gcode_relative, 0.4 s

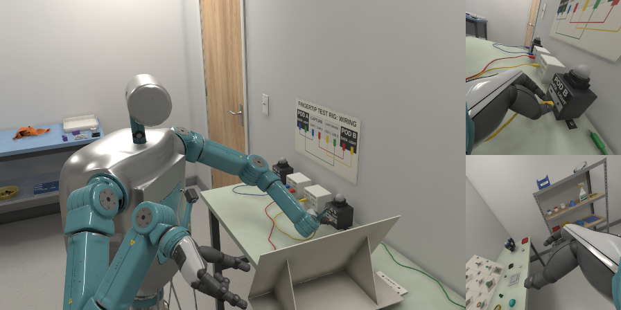R 484 -403 388, 89 19 -42, 21 -98 0, 57, tips 15 -2 124, 15 96 126, 6 44 74. L 570 458 43, 63 59 -51, 69 -73 0, 0, tips 15 -37 123, 16 -58 125, 7 -45 62. Base. Camera 664 -953 849, -30 89 -35, 95 30 -4

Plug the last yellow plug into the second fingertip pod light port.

T1 G91 G1 X0.0 Y0.0 Z0.0 A0.0 B0.0 C0.0 S56.8
T2 G91 G1 X5.4 Y4.6 Z-0.2 A-0.2 B0.0 C1.0 S0.0
